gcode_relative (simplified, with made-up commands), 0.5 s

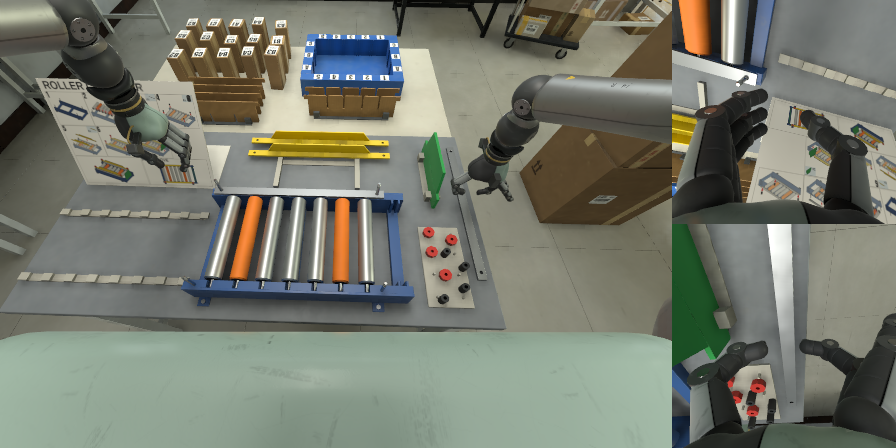R 580 -388 57, -1 -1 -100, -3 -100 1, 33, tips 0 -26 129, 23 103 129, 0 24 130, -23 103 129. L 573 402 200, 0 0 -100, -18 98 0, 38, tips 0 29 145, 23 -27 147, 0 -27 147, -23 -27 146. Base. Head 0 60. Camera 123 0 680, 50 0 -87, 0 -100 0

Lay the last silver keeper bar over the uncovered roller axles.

T1 G91 G1 X-0.1 Y-0.4 Z-5.3 A0.0 B-0.1 C0.0 S32.7
T2 G91 G1 X-0.1 Y0.4 Z-0.2 A0.0 B0.0 C0.0 S38.5
